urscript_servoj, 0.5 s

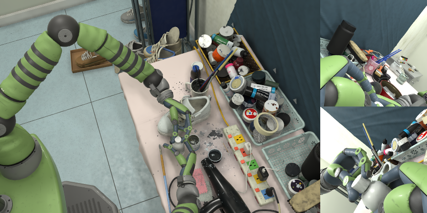R joints 25 59 27 101 -107 -42 109, 612 14 885, -37 92 -16, 93 37 -1, 15, tips 11 30 147, 24 64 143, 7 57 142. L joints 6 48 6 96 -105 -53 110, 640 0 938, -38 -84 -38, -89 45 -10, 5, tips 17 -28 147, 17 -61 144, 6 -35 71. Torso joints 415. Camera 470 -564 2106, 11 52 -85, 94 -32 -7
servoj([0.4378, 1.0365, 0.4626, 1.7622, -1.8665, -0.7389, 1.9039]) # right
rq_move(222) # right
set_thumb([0.011, 0.030, 0.147]) # right
set_index([0.024, 0.064, 0.143]) # right
set_middle([0.007, 0.057, 0.142]) # right
servoj([0.1128, 0.8443, 0.1002, 1.6748, -1.8239, -0.9222, 1.9205]) # left
rq_move(244) # left
set_thumb([0.017, -0.028, 0.147]) # left
set_index([0.017, -0.061, 0.144]) # left
set_middle([0.006, -0.035, 0.071]) # left
set_torso([0.415])

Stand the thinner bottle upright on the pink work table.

servoj([0.2510, 1.1382, 0.2944, 1.3762, -2.2939, -1.1738, 2.3081]) # right
rq_move(255) # right
set_thumb([0.018, 0.060, 0.143]) # right
set_index([0.021, 0.041, 0.136]) # right
set_middle([0.006, 0.048, 0.139]) # right
servoj([0.0273, 1.0399, 0.0371, 1.2535, -2.1789, -1.3181, 2.1816]) # left
rq_move(255) # left
set_thumb([0.022, -0.062, 0.142]) # left
set_index([0.019, -0.027, 0.128]) # left
set_middle([0.007, -0.036, 0.067]) # left
